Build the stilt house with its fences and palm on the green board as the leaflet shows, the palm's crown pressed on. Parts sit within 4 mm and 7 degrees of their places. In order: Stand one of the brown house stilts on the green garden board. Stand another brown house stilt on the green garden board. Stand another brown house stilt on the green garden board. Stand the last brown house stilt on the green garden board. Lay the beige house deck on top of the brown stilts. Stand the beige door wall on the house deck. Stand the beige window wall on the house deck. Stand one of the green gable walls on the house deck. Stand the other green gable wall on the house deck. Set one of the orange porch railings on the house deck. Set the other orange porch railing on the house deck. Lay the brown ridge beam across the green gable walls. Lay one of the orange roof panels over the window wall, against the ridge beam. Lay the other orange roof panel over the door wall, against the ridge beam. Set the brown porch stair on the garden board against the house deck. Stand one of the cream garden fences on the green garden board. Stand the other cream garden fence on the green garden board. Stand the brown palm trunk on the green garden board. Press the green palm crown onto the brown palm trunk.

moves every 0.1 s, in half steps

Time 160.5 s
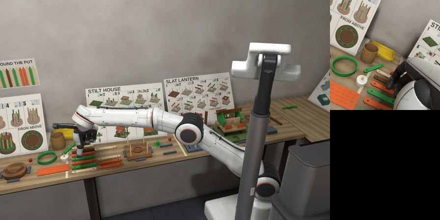C527 R397695517484599496477500597032t523530658i523603660m509562605r486557593l470555584e526635472

B500558500
B500551500
B500543500
B500534500
B500523500
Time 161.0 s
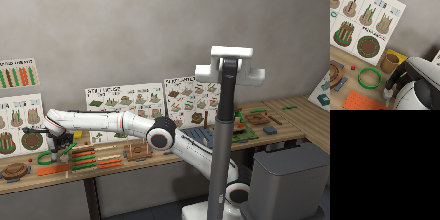C527 R374695510484599496477500597032t523530658i523603660m509562605r486557593l470555584e500635465

B500511500
hold
hold
hold
hold
